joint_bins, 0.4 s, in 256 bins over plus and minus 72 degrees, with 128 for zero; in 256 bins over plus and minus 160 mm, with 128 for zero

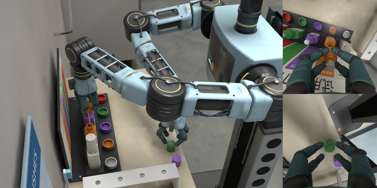R joints 85 7 -110 116 76 -74 -44, 262 36 858, 0 0 -100, -92 40 0, 28, tips 18 -22 131, 19 22 131, -19 22 131, -19 -22 131. L joints 96 3 -92 57 -85 92 160, 552 -7 1025, 2 0 -100, -28 96 0, 5, tips 19 12 129, 19 -10 129, -19 -10 130, -19 12 130. Torso joints 716. Base. Camera 510 823 1789, -13 -74 -66, -99 17 0

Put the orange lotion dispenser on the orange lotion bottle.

128 128 128 128 128 128 128 63 128 128 128 128 128 128 128 128 128 128 128 128 119 128 123 128 123 119 128 0 128 128 128 128 128 128 128 128 128 128 128 128 128 128 128 128
